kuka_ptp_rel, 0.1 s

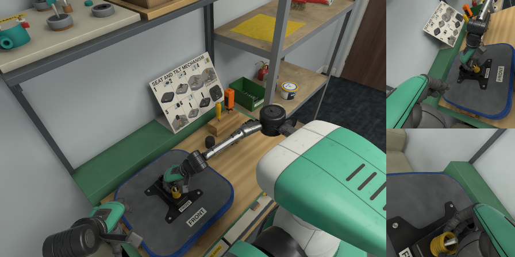R joints 91 21 -93 101 54 -66 59, 486 82 157, 0 -1 -100, 87 49 -1, 28, tips 15 22 125, 24 66 126, 6 65 125, -10 43 56, -22 42 51. L joints 95 96 -50 116 121 -89 -16, 343 338 418, 1 0 -100, -70 71 -1, 96, tips 15 12 123, 21 -106 124, 4 -106 125, -13 -107 122, -28 -104 102. Torso joints 271. Base. Camera -8 368 1027, 55 -46 -69, -69 -72 -8

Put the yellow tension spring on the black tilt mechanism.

R: GRIP(30.0)
R: SET_thumb({thumb_x -0.2, thumb_y -2.6, thumb_z 0.2})
R: SET_index({index_x -0.1, index_y 2.6, index_z 0.1})
R: SET_middle({middle_x 0.0, middle_y 2.6, middle_z 0.2})
